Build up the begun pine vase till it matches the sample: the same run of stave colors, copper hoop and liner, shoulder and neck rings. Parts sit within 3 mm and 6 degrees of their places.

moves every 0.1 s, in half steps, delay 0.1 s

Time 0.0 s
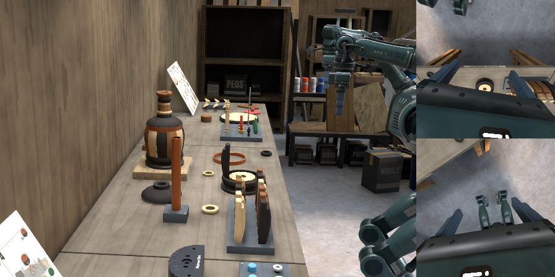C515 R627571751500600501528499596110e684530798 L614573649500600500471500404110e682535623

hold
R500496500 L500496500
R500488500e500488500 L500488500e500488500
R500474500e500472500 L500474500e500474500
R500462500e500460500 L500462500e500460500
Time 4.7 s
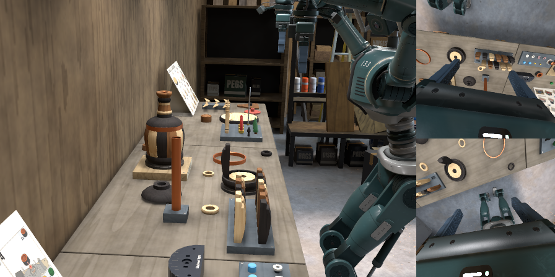C515 R568530696500600501516499599110e619489750 L568533593500600501484501401110e639495576

B532537513
B530535512
B528533511
B526531511
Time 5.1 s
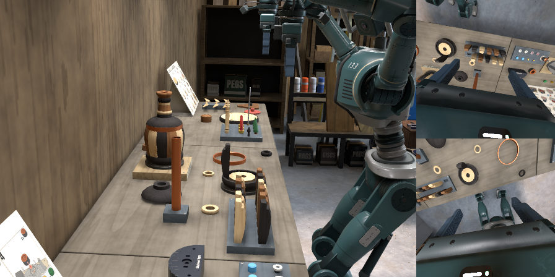C515 R552530679500600501512499599110e601489735 L556533575500600501487501401110e628495562

B524528510
B522525509
B519522507
B516518506
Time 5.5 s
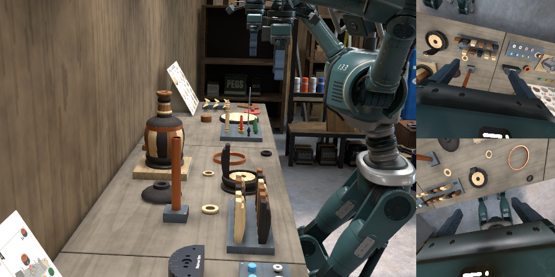C515 R540530665500600501509499600110e587489722 L547533562500600501490501400110e620495550

B512514505
B509511504
B506507503
B503503502
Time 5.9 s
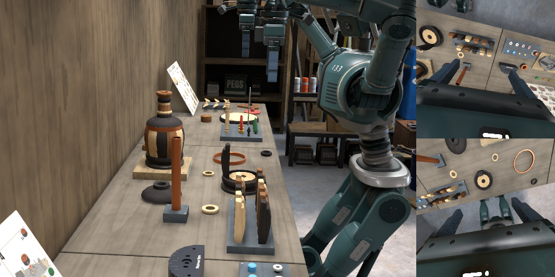C515 R534530657500600501507499600110e580489715 L543533554500600501492501400110e615495544

hold
hold
hold
hold
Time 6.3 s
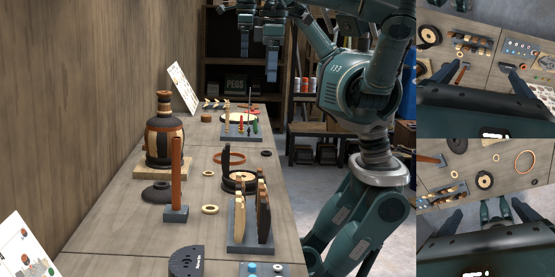C515 R533530656500600501507499600110e579489714 L543533554500600500492500400110e615495543

hold
L501500499
L504500496
L508502491503502500500
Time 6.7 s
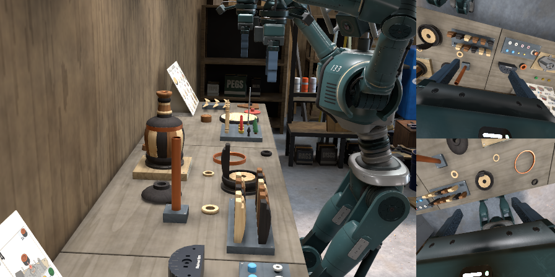C515 R533530656500600501507499600110e579489714 L543533553500600500492500400110e615495543

L514504485504504501500
L518508481504506501500e519514485
L522510477507508501500e524516484
L526512475510510501500e526522481
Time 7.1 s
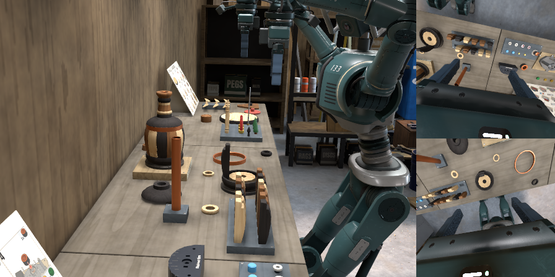C515 R533530656500600501507499600110e579489714 L546534550499600503489503401110e618497540

L529516472510512501500e529530475
L532520472510514501500e529536472
L532526475513516501500e528542471
L531532479514520502500e529550470
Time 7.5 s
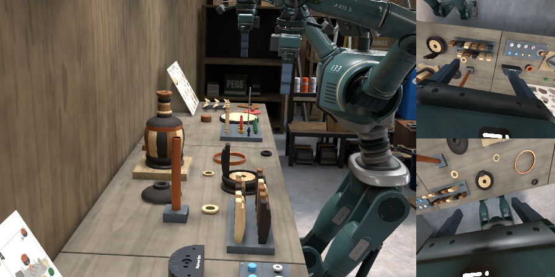C515 R533530656500600501507499600110e579489715 L552538544499599511480511403110e624503535

L529536484516524504500e523554470
L527540489516530504500
L523544497517534505500
L517546505517536505500e505568472
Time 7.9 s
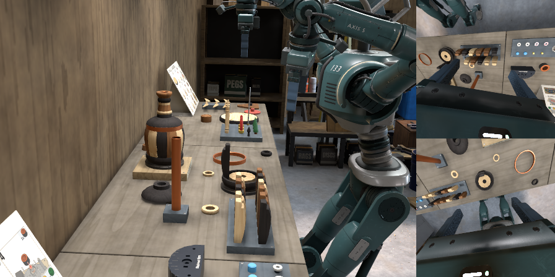C515 R533530656500600501507499600110e579489714 L558546541499597523461521410110e629515529

L512546514516540507500e498570473
L503544523516544509500e487570476
L492538531517542511500e478568479
L478530540517536514500e468564484
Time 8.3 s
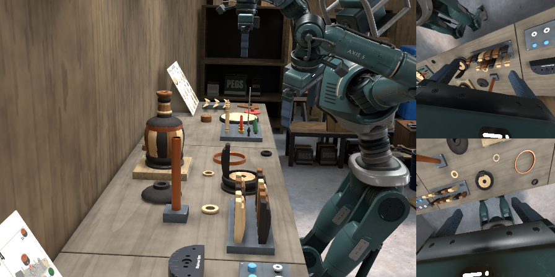C515 R533530656500600501507499600110e579489714 L560555545501594535435527429110e629529523

L465518549517528517500e460560487
L456508558517524519500e450552491
L452498565515522519500e448542494
L452492568513522518500e441534499
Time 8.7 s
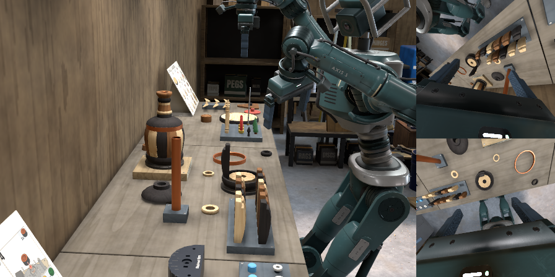C515 R533530656500600501507499600110e579489714 L552558556498589546418526448110e621542521

L454486572510526518500e435526505
Re501498499 L455490573505532518500e428516509
L458496573499540518500e424506516
Re500500500 L461500573491548519500e421490519
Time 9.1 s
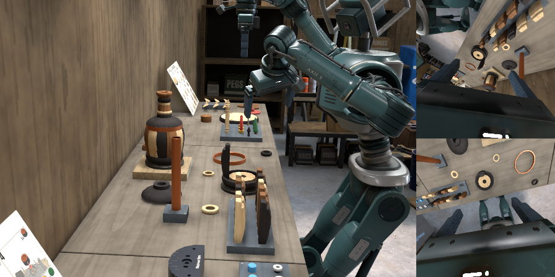C515 R533530656500600501507499600110e579489714 L543556570497586551407517467110e607548521

L465506569485552516500e420480526
L469506562481552517500e429468529
L472506556479550516500e436466530
L476500549476546516500e441460533
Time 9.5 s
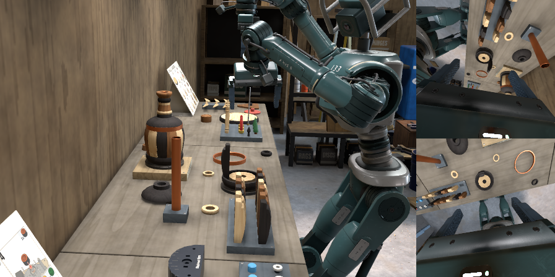C515 R533530656500600501507499600110e579489714 L535557585504591541400503504110e591544526

L480498542476542513500e453452532
L482496533475538512500e461450532
L485494527476534511500e467454532
L486494520476530511500e474456530
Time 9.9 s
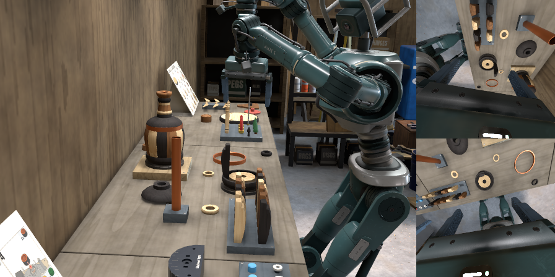C515 R533530656500600501507499600110e579489714 L531557593505597522406498533110e580534533

L489492514478524509500e482456527
L490492510482520508500e485464524
L493492507485516505500e491470519
L493494504487512505500e493474516
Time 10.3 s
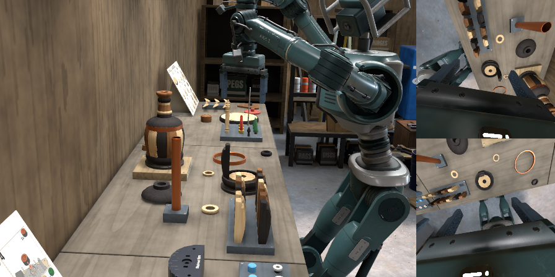C515 R533530656500600501507499600110e579489714 L529555596502600506413499549110e576526539

L494496503490510505500e497480511
L499498501494506503500
L500498500
hold
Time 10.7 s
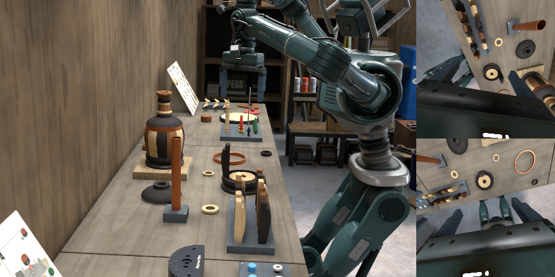C515 R533530656500600501507499600110e579489714 L528554596500600500416500555110e575522541

hold
R499492516 L500514500
R495486534 L500530500500496500486
R492498564 L500554500500486500500
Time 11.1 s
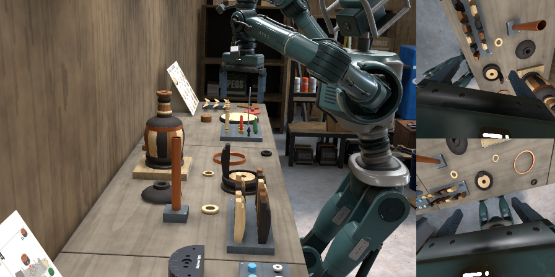C515 R533529658500600501507499600110e579489715 L528556596500600500416500554110e575522541

R490520589 L501576501500476500460
R489540608e512512592 L501596501499466499460e501528487
R486550614e517516593 L500606500499460499460e500530489
R487556615e517524590 L500612500500458500460e498532490
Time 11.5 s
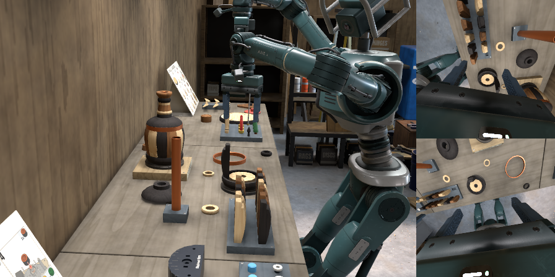C515 R530535680500600500507500600110e582491735 L528576596500600499406501533071e575529538

R487562612e515532586 L500612500501458501464
R487566609e516536582 L500606500500464500500
R489568608e516538576 L503594500500474500500
R490572606500500497500e516542570 L503570500500486500500
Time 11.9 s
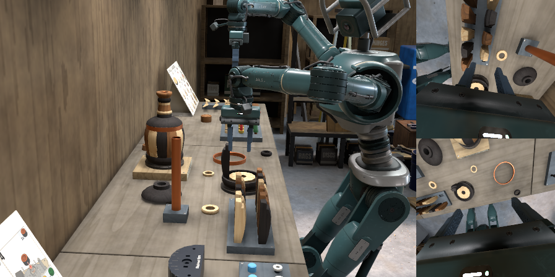C515 R528547701500600500507500600110e584496748 L528596596501600500400501510039e574534537

R490576604e512554569 L501546499
R490578595e509562566 L500522500
R491578582e507566559 L499510501
R494566558e504556542
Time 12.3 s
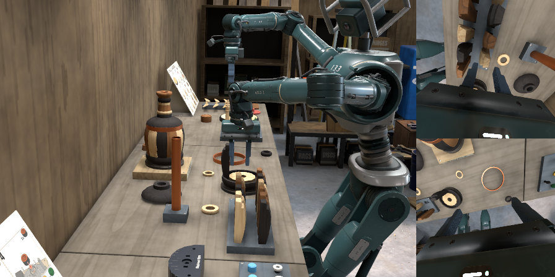C515 R525563722501600500507500600110e587507763 L528605596501600500400501506035e573538537

R497550533e503538525
R499526513
hold
hold
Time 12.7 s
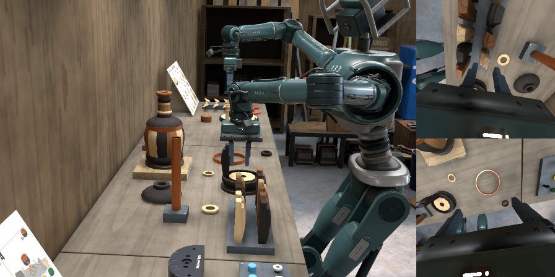C515 R525572728501600500507500600110e588516769 L528605596501600500400501506035e573538537

hold
L500520497
L500540494
L501548496
L501542499500500500466
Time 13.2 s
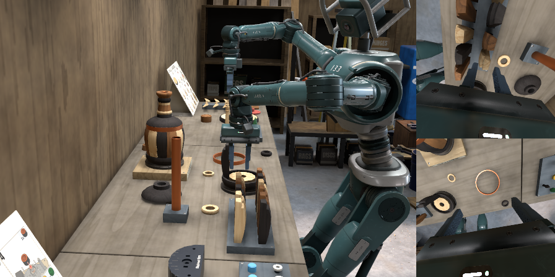C515 R525572728501600500507500600110e588516769 L528609596501600500400501506035e573539537

L500526500
hold
hold
hold
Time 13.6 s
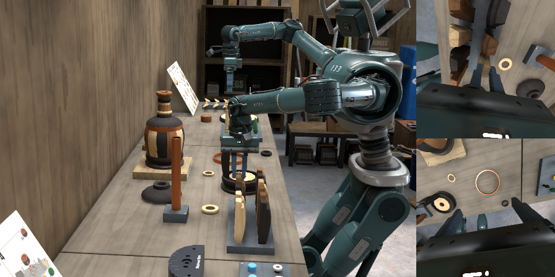C515 R525572728501600500507500600110e588516769 L528614596501600500400501506016e572542538

hold
L501496501
L500480500
L500460503500498500500
L499440518500490500500
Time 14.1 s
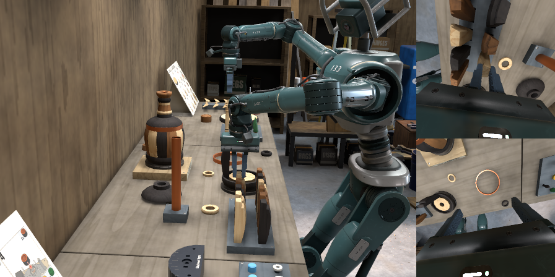C515 R525572728501600500507500600110e588516769 L528613596500600500400501506016e572541538

L495426537500476500500e485464519
L494422555500454500500e474460530
L492426564500434500500e468460539
L493436565500422500500e467458546
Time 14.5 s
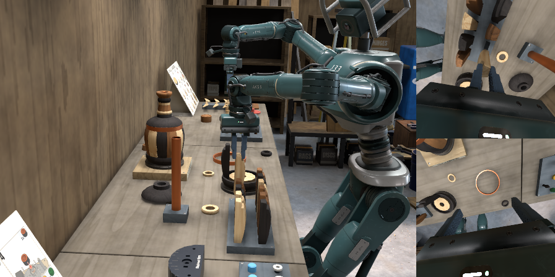C515 R525572728501600500507500600110e588516769 L527599603500600500401500488016e569535541

L493444562500420500500
L495448564500418500500
L495450564500418500500
L493452565500420500500e479456554
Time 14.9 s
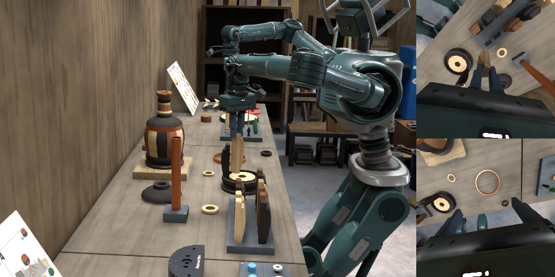C515 R525572728501600500507500600110e588516769 L526586616500600500423500436016e563527551

L493454565500420500500
L495456567500418500500
L493458568501418501500
L493460571501420501500e489462564
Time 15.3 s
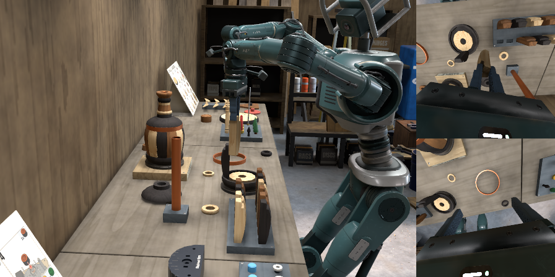C515 R525572728501600500507500600110e588516769 L525576630501600499472500404016e558518563

L495462572500420500500e492460570
L493468574500420500500e493464574
L492474575500420500500e495470575
L492484578500420500500
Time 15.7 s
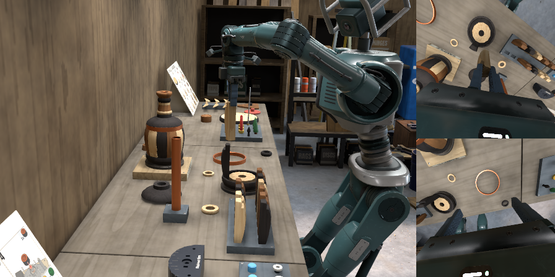C515 R525572728501600500507500600110e588516769 L524568645501600500530500404016e556510578

L492494578500422503500
L493518571500436503500
L496544560501452501500
L498576537500470500500e485522539
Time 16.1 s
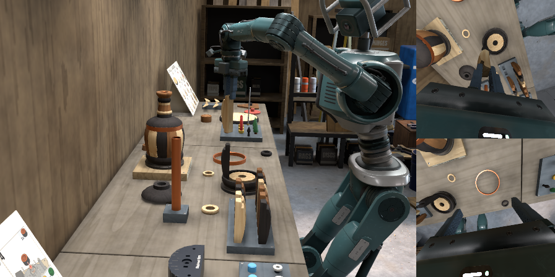C515 R525572728501600500507500600110e588516769 L522568661500600500574500433016e555508594

L498600517500484500500e482532522
L499610504e479540510
L500606500e480542506
L501582499
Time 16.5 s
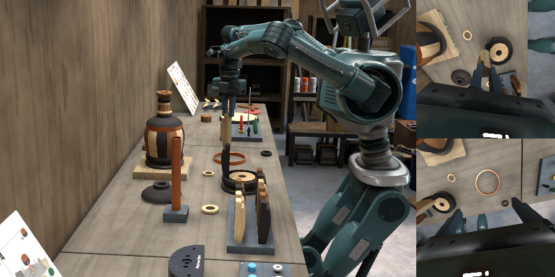C515 R525572728501600500507500600110e588516769 L522587666500600499584499445016e551514600

L501554499
L501526501
L500510500
L500502500
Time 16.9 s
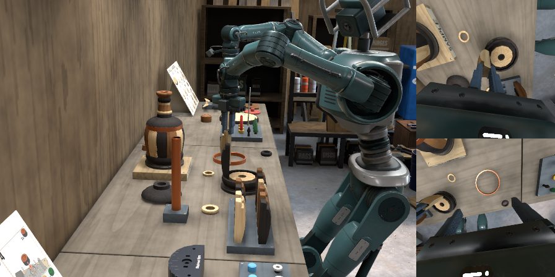C515 R525572728501600500507500600110e588516769 L522600666500600500584499445016e549520601

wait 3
L500500500
L500504497
L503508494
L504510493
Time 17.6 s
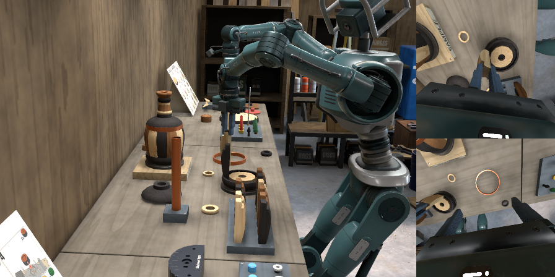C515 R525572728501600500507500600110e588516769 L522600666500600500584500445016e548520601

L504508493
L504508493
L504506493
L503506491
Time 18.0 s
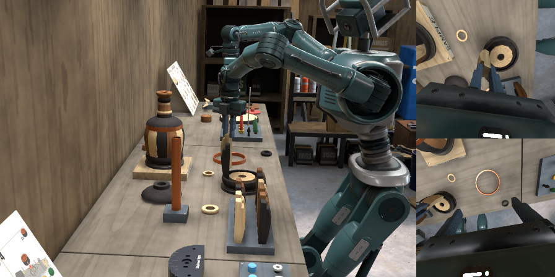C515 R525572728501600500507500600110e588516769 L523602664500600500584500445016e548520599

L503508491
L504508493
L503510494
L501510496
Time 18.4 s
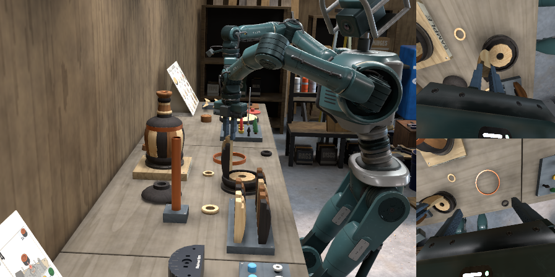C515 R525572728501600500507500600110e588516769 L523604663500600500583500445016e548521598

L501510499
L500510500
L500512500
L500512500
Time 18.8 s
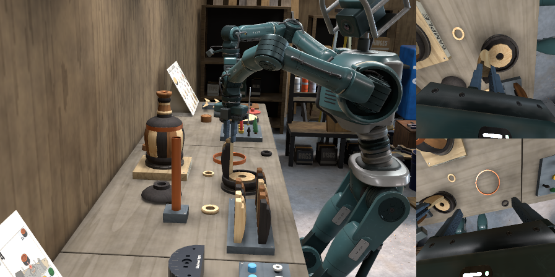C515 R525572728501600500507500600110e588516769 L524606662500600500584499445016e548522598

L500510500
L500510500
L500508500
hold
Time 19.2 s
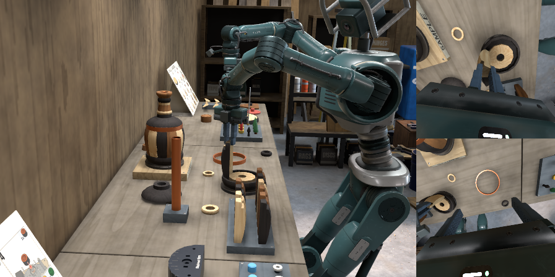C515 R525572728501600500507500600110e588516769 L524608662500600500584500445016e547523598

hold
L500500500
hold
L500500500500500500518
hold
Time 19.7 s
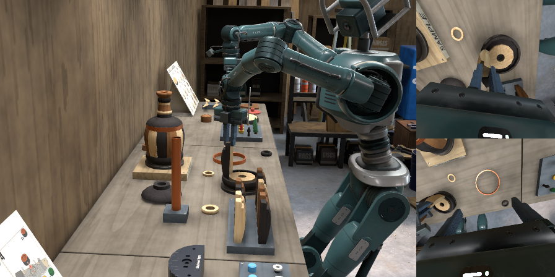C515 R525572728501600500507500600110e588516769 L524609662500600500584500445016e547523598

hold
hold
hold
hold
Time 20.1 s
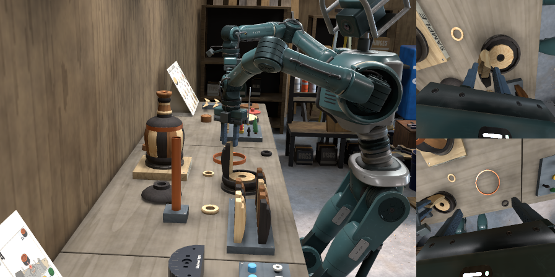C515 R525572728501600500507500600110e588516769 L524609662500600500584500445034e547523598

L500488500
L500466500e508478497
L504452490500508500500e512470484
R500500500 L511450471500520500500e513470463
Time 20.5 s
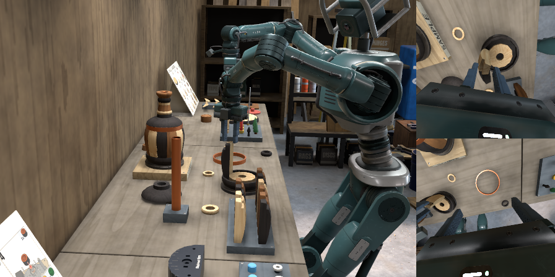C515 R525572728501600500507500600110e588516769 L524604662500600500583500445034e548521598

L517458456500540500500e513478446
L520470447500560500500e513486437
L521482446500574500500e511498436
L520490447500578500500e510504437
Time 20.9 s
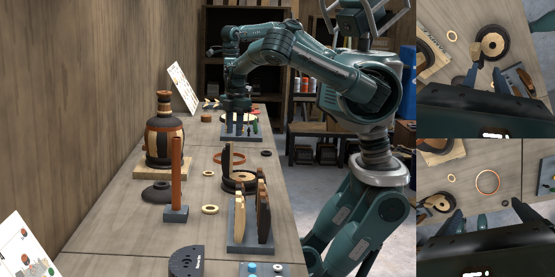C515 R525572728501600500507500600110e588516769 L527597653500600500560500420034e551517588

L520494450500578500500e511508442
L520494450499580499500e513510443
L520496447499580499500e514512444
L521498449499580499500e515512443
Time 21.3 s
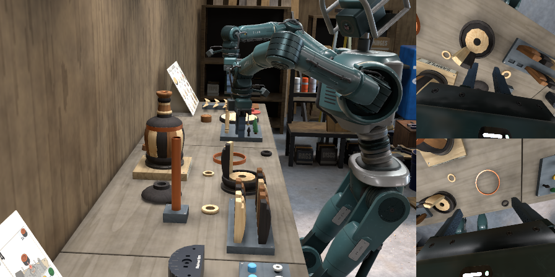C515 R525572728501600500507500600110e588516769 L531595642500600500507500400034e553518575

L521502449500580500500e518514446
L520502450500578500500e521514446
L518502449500578500500e523516447
L518504449499580499500e523518447
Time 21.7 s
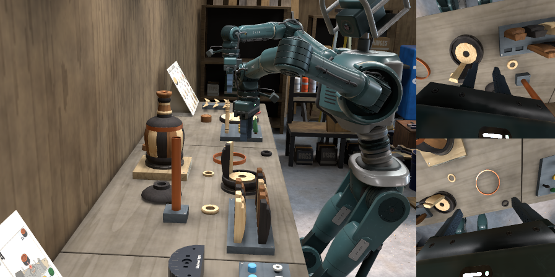C515 R525572728501600500507500600110e588516769 L536595631500600501451500413034e557521563

L521508449499580499500e524522448
L520508450500580500500e527520451
L520510450500580500500e531520450
L521514449500580500500e533522454
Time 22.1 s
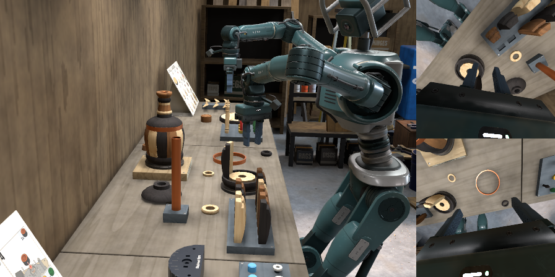C515 R525572728501600500507500600110e588516769 L540597619500600501408500460034e564526549

L523524447500572500500e536524454
L523534444500562500500
L519542454499542499500
L509542476499520499500
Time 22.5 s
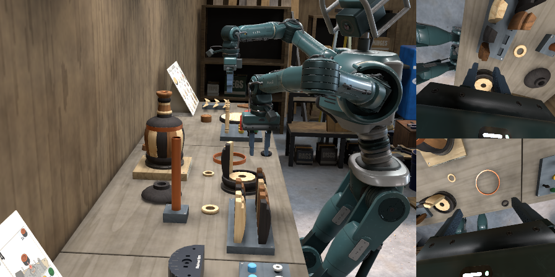C515 R525572728501600500507500600110e588516769 L545602609500600501400500501034e570530542

L501532493
L500518500
hold
hold
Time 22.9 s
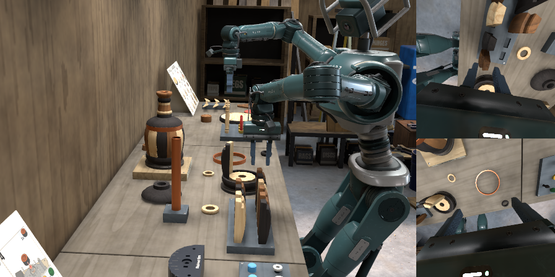C515 R525572728501600500507500600110e588516769 L545608607501600500400501506034e571534540

hold
L497514500
L497528500
L500534500
L500528500500500500466
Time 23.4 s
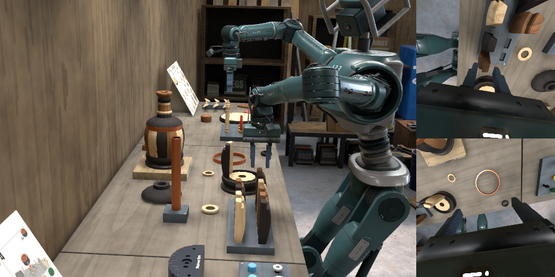C515 R525572728501600500507500600110e588516769 L545611607501600500400501506034e570535540

L500516500
L500506500
hold
hold
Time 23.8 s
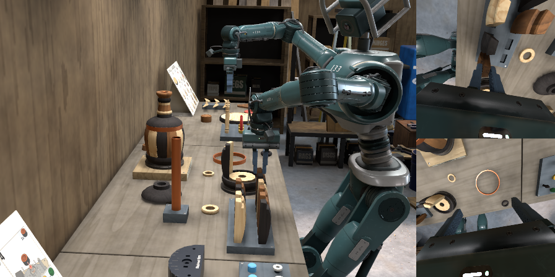C515 R525572728501600500507500600110e588516769 L545615607501600500400501506016e570537540

hold
L500498500
L500482500
L502462504
L512450517500494500500
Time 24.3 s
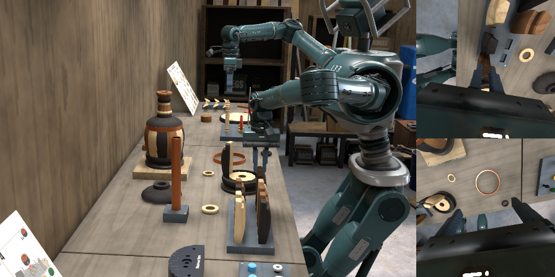C515 R524572728501600500507500600110e588516769 L545612607501600500400501506016e570536540

L524446533500484500500e492466517
L534446557500462500500e477458536
L536450575500440500500e463454553
L532456583500426500500e458454568
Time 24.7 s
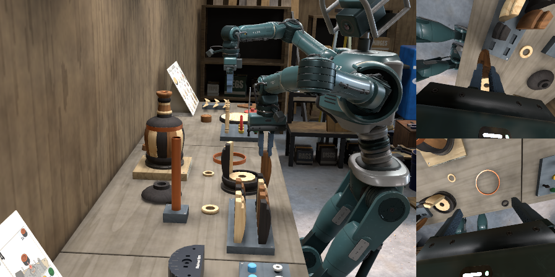C515 R525572728501600500507500600110e588516769 L550601616500600500401500486016e568530544

L523462583500422500500e460454575
L513466582500420500500e464458576
L505468582501420499500e470460579
L492472584503420500500e475462581
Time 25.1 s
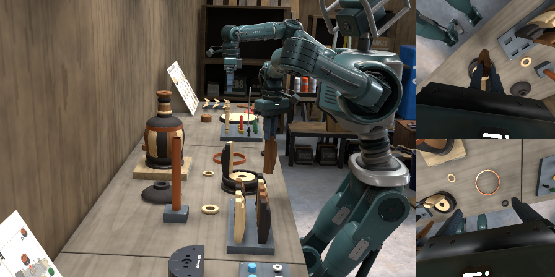C515 R525572728501600500507500600110e588516769 L555593633500600499424500436016e560520559

L482476583501420501500e480466583
L471480580500420500500e482474583
L460486577500420500500e487480581
L448492572500420500500e489488575
